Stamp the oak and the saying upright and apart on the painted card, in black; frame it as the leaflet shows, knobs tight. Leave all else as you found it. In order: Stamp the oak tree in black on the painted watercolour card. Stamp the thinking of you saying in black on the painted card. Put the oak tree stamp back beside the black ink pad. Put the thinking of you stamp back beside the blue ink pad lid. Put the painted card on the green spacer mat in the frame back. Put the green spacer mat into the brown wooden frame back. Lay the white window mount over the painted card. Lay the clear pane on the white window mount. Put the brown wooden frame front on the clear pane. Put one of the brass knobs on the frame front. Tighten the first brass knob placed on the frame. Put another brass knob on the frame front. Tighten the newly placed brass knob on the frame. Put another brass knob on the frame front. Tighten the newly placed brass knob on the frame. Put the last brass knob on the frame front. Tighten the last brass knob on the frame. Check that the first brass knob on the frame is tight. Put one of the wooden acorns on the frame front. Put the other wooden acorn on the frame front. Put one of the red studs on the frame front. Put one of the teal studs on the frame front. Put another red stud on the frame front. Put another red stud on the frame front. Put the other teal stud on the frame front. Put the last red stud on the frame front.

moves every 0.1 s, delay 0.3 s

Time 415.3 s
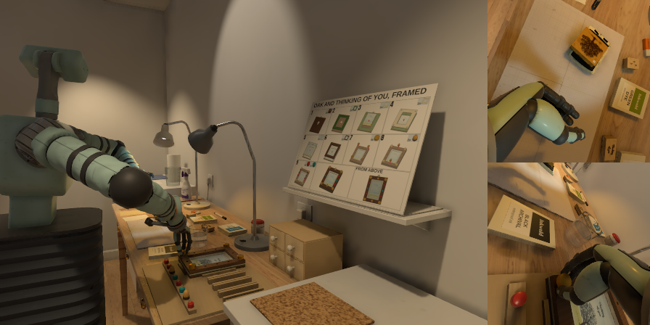C505 R445600508499600499543501590014t509525603i518552604m504552603e434533417 L410583596588542524547415476014t510484605i517457605m503458605e340516627

R500497500500501500500t509527489m500494498
hold
hold
Rt508521493i500488496m500495498
R500497500t503507498i500496499m500498499
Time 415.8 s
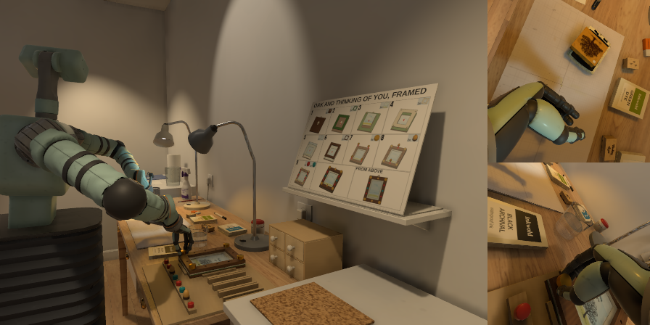C505 R445600508500600500553500585014t509525603i516552604m504552604e433534417 L410583596588542524547415476014t510484605i517457605m503458605e340516627

R500496500t500499500i500501500m500501500
R500494500500499500500i500501500
R500490500501491500500t500499500i500502500m500502500
R499487500500480500500t500499500i500502500m500503500
R498490499499470500500t501496500i500504500m500505500
R498494499500466500500t502496500m500504501e518461513
R501496500501478500500t503497500i501503500m500503501
